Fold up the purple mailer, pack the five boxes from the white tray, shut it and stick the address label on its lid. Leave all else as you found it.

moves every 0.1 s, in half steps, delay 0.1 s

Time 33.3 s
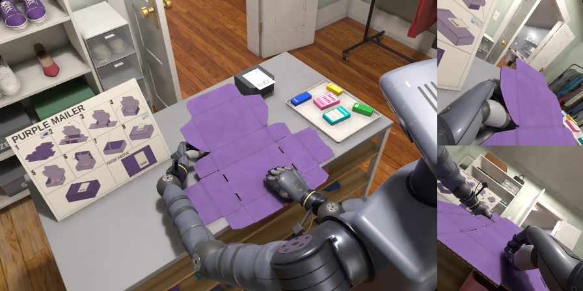C547 R518743434449565557457424549000t515546622i521557626m504557625r488557622l472559609e635730404 L468735471581527553554503416003t514462624i521444625m504444625r487443622l472441609e477712355

R490514517480506481500t502470506
R494518511488504486500t501470505
R499522508t501470505 L501502504t503502501
Rt501470504
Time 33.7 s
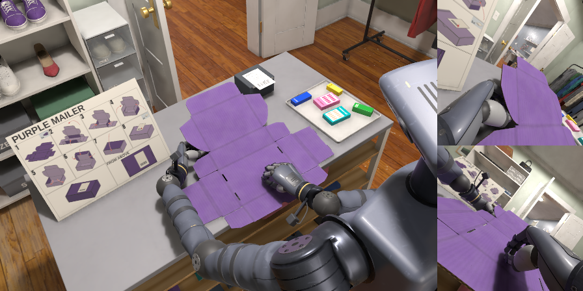C547 R517742435456574551453433557000t516542623i521556625m504557625r488557622l472559609e631730405 L468735470581527553554503416004t514462625i521444625m504444625r487443622l472441609e477712355

Rt501470504
Rt500469504 L501500504t503502500
R499524504499502496500t500469504 L505492509498506500500
R499522504t500468504 L511478508498514500500
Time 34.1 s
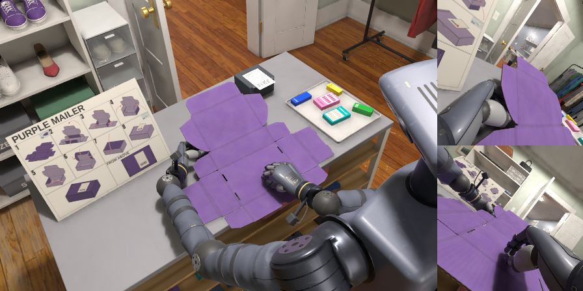C547 R517741435457574551453433557001t516540624i521556625m504557625r488557622l472559609e631730405 L468735470581527552553503416004t514463625i521444625m504444625r487443622l472441609e477712355

R501522504 L515460494500514500500t504502500
Rt500469503 L519448476500514502500e469496465
Rt500469503 L523446463495522507500
L527448455492530513500
